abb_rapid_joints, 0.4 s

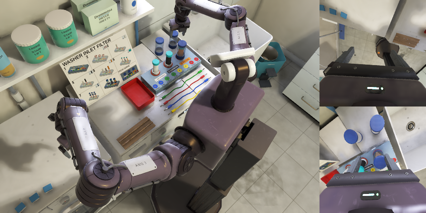R joints 103 58 -116 63 -74 7 132, 564 -509 209, 12 -9 -99, -58 -81 0, 70. L joints -23 128 21 109 -72 30 129, 437 367 326, 0 0 -100, 0 -100 0, 110. Torso joints 851. Base. Camera -34 510 1320, 28 -43 -86, -79 -61 5
T_ROB_R: MoveAbsJ [103.2,57.6,-115.9,63.1,-73.6,7.2,131.7], vmax, fine, tool0;
T_ROB_R: g_MoveTo 69.8;
T_ROB_L: MoveAbsJ [-22.7,127.6,21.3,109.2,-71.6,29.9,128.7], vmax, fine, tool0;
T_ROB_L: g_MoveTo 110.0;
Set_torso [851.3];
Set_base [0.0,0.0,0.0];

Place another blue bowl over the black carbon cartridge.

T_ROB_R: MoveAbsJ [97.1,50.9,-115.2,58.4,-60.2,3.9,125.3], vmax, fine, tool0;
T_ROB_L: MoveAbsJ [-22.4,127.4,21.3,109.4,-71.7,29.9,128.7], vmax, fine, tool0;
Set_base [-0.1,0.0,0.0];
